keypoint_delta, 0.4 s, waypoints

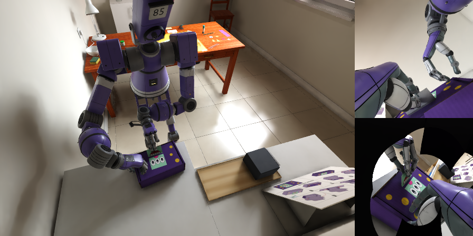R -196 749 348, 0 100 -7, 91 3 40, 20, tips 15 29 125, 21 65 126, 4 64 125, -13 65 122. L -128 743 456, 31 61 -72, -25 79 56, 0, tips 15 -39 125, 25 -53 126, 6 -53 126, -10 -40 66. Base. Camera 1644, -1 75 67, 100 1 0

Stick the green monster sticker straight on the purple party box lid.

R496508498496500498504500502i500500500m500501501r500501500 L500503501500498498500498498t501492498i499505498m500505498r500500497 B500500500
